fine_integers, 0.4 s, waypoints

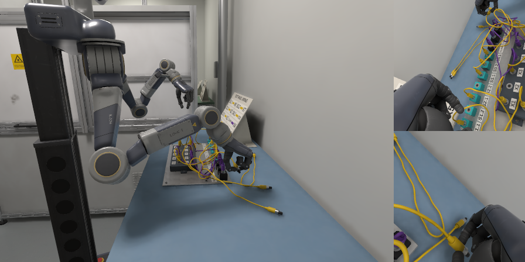R 471 -340 70, 1 1 -100, 99 -13 1, 1, tips 17 34 106, 18 57 108, 6 45 63, -10 43 56, -22 41 51. L 442 150 234, 6 2 -100, -52 85 -1, 12, tips 15 -27 125, 15 -66 125, 7 -43 74, -10 -40 66, -21 -39 60. Base. Camera 100 -929 405, 34 90 -26, 93 -36 -1
47148,-33990,6959,23559,20726,188,146,1741,3431,10613,1845,5690,10781,632,4464,6267,-1041,4290,5587,-2186,4140,5100,44214,14960,23401,-8394,29611,108,1207,1509,-2745,12450,1549,-6563,12519,651,-4340,7410,-959,-4048,6586,-2089,-3873,6001,0,0,0

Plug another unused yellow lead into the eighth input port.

47619,-27885,13853,20639,23003,4416,0,1936,4796,9915,2139,4330,9998,633,4467,6259,-1064,4323,5560,-2121,4063,5117,44381,7569,24100,-3499,27161,-645,1221,1526,-2735,12448,1469,-6498,12521,567,-4347,7411,-961,-4056,6515,-2064,-3866,6006,7,-4,3
